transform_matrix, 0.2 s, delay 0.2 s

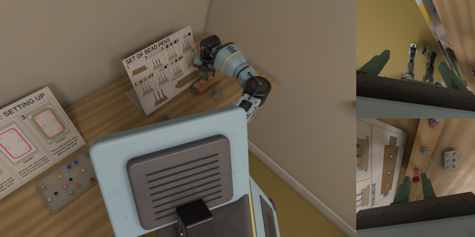R 63 -777 881, 1 0 -100, -97 23 -1, 25. L 340 135 1044, 0 0 -100, 0 -100 0, 110. Base. Camera 217 66 1741, -4 -55 -83, -100 -5 8
right matrix: -0.229 -0.973 0.008 0.063 -0.973 0.229 0.000 -0.777 -0.002 -0.008 -1.000 0.881; gripper: 0.025
left matrix: 1.000 0.000 -0.001 0.340 0.000 -1.000 -0.001 0.135 -0.001 0.001 -1.000 1.044; gripper: 0.110
base: 0.000 0.000 0.000

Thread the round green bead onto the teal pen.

right matrix: -0.229 -0.973 0.008 0.062 -0.973 0.229 0.000 -0.776 -0.002 -0.008 -1.000 0.887
